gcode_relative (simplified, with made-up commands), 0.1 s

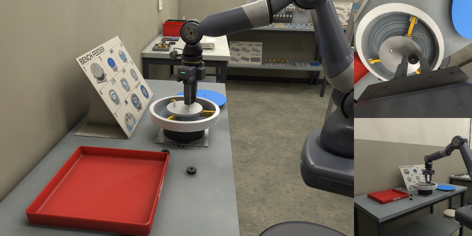R 556 142 118, -1 0 -100, -8 -100 0, 31. Camera 216 1001 479, 37 -83 -42, -91 -42 1

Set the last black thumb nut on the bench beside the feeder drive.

G91 G1 X0.2 Y-0.5 Z0.4 A0.0 B0.0 C-12.9 S31.3
